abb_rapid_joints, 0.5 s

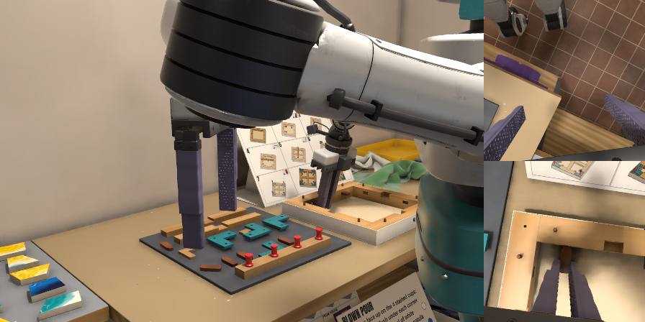R joints 76 103 -97 106 -103 59 43, 333 -581 29, 19 -13 -97, -57 -82 0, 15. L joints 108 40 -89 109 107 -97 71, 405 151 241, 0 0 -100, 0 100 0, 128. Torso joints 355. Base. Camera 206 727 458, 26 -94 -23, -97 -26 -2
T_ROB_R: MoveAbsJ [75.9,102.5,-97.3,106.4,-102.8,58.7,43.0], vmax, fine, tool0;
T_ROB_R: g_MoveTo 14.8;
T_ROB_L: MoveAbsJ [108.0,39.9,-89.2,109.4,107.2,-96.9,70.6], vmax, fine, tool0;
T_ROB_L: g_MoveTo 128.0;
Set_torso [355.4];
Set_base [0.0,0.0,0.0];

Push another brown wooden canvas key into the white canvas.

T_ROB_R: MoveAbsJ [76.7,96.9,-94.8,96.7,-93.1,67.9,35.3], vmax, fine, tool0;
T_ROB_R: g_MoveTo 12.8;
T_ROB_L: MoveAbsJ [108.0,39.9,-89.2,109.3,107.2,-96.9,70.6], vmax, fine, tool0;
Set_base [-0.1,0.1,0.0];
